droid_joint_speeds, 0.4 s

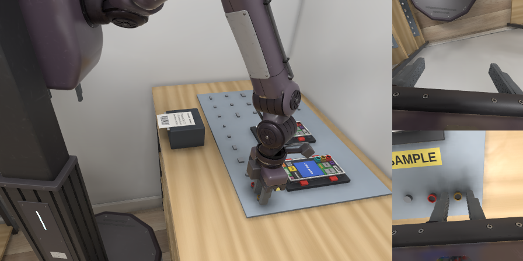R joints 54 140 -132 104 -22 14 -55, -96 -574 28, 0 0 -100, -96 -29 0, 29. L joints -28 -5 -12 133 -31 -109 37, 280 122 51, 0 0 -100, 0 100 0, 110. Torso joints 786. Base. Camera -590 -437 588, 80 6 -60, 9 -100 2

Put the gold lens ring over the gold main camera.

[0.00, 0.00, 0.00, 0.01, 0.00, 0.00, 0.00, 0.89, 0.00, 0.00, 0.00, 0.00, 0.00, 0.00, 0.00, 0.00, 0.000, 0.000, 0.000, 0.000]
